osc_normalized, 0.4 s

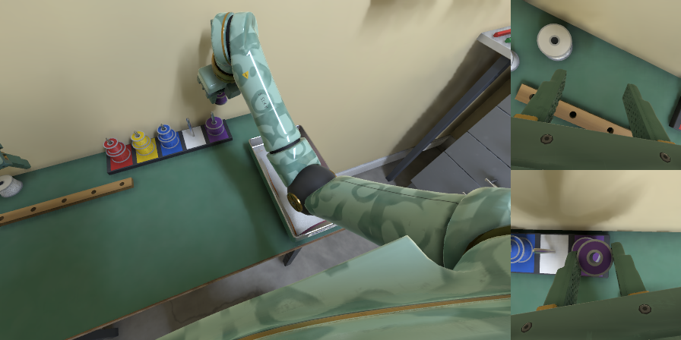R 620 -103 141, 48 12 -87, 24 -97 0, 34. L 582 399 106, 49 11 -87, 23 -97 1, 63. Base. Head -20 57. Camera 146 -24 524, 51 -19 -84, -35 -94 0

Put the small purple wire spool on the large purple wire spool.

[0.019, 0.096, 0.002, -0.004, 0.003, 0.019, 1.00, 0.026, 0.296, -0.039, 0.003, 0.001, 0.146, -0.14, 0.000, 0.000, 0.000, 0.000, 0.000]
